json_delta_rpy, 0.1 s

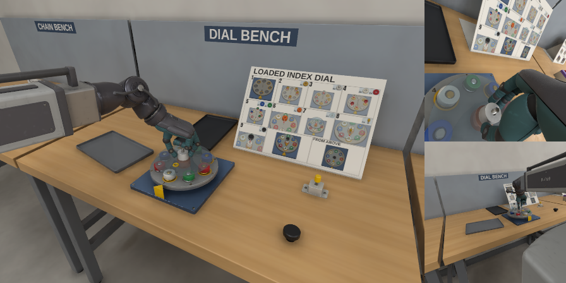R 647 -177 91, 0 0 -100, 68 -73 0, 31, tips 15 24 122, 24 71 123, 6 70 123, -8 29 68, -18 30 60. Base. Camera 138 -590 494, 74 45 -50, 50 -86 -3

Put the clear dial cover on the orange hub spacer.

{"arm": {"grip": 0.43, "ring": {"ring_x": -1.0, "ring_y": 2.0, "ring_z": 2.0}, "little": {"little_x": 0.0, "little_y": 1.0, "little_z": 3.0}}}
